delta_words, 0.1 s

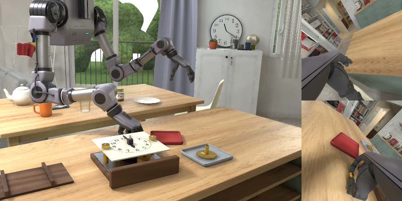R -67 450 1137, 2 100 0, 99 -2 -13, 6, tips 14 33 107, 22 64 110, 5 45 63, -12 43 56, -28 40 51. L 179 276 1679, 0 100 0, -95 0 30, 96, tips 15 12 123, 26 -105 124, 5 -106 125, -16 -106 122, -40 -102 103. Base. Camera 1301, 1 23 97, 100 -2 0

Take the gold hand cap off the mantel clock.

R up 15 open 10t501492500i501505499m500498507r500499505l500499504 L right 0 B500500500
